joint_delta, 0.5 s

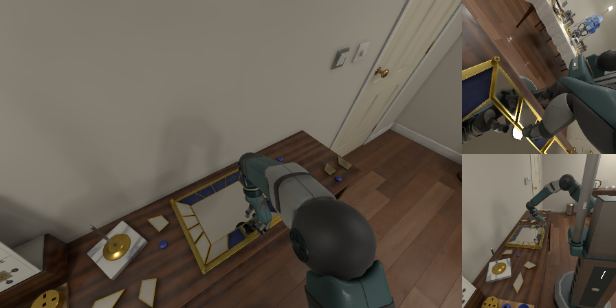R joints -71 44 84 86 155, 212 440 856, -24 8 -97, 1 -100 -9, 39, tips 15 10 125, 15 84 126, 7 44 74. Torso joints 561. Base. Head 57 46. Camera -17 241 1514, 38 59 -72, 84 -54 0

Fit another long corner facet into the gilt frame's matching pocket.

R614406635353247501t500499500i500500500m500500500 B500500500 E500500
